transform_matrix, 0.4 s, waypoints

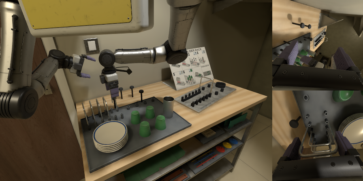R 185 84 172, 0 0 -100, -76 -66 -1, 85. L 277 249 266, 65 -61 -45, 24 -39 89, 94. Base. Camera -374 -212 474, 86 25 -45, 25 -97 -6
right matrix: 0.655 -0.756 0.004 0.185 -0.756 -0.655 0.004 0.084 0.000 -0.006 -1.000 0.172; gripper: 0.085
left matrix: 0.716 0.243 0.655 0.277 0.690 -0.392 -0.609 0.249 0.108 0.888 -0.448 0.266; gripper: 0.094
base: 0.000 0.000 0.000

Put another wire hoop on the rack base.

right matrix: 0.681 -0.732 0.000 0.270 -0.732 -0.681 0.001 -0.057 -0.001 0.000 -1.000 0.182; gripper: 0.075
left matrix: 0.716 0.243 0.655 0.277 0.690 -0.391 -0.609 0.248 0.108 0.888 -0.448 0.266
